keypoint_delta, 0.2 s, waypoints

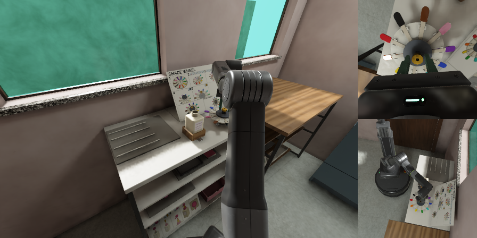R 261 403 711, 0 100 0, -91 0 42, 38. Base. Head 42 34. Camera 496, 0 55 83, 100 0 0

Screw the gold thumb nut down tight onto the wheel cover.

R500500501466501515534501483 B500500500
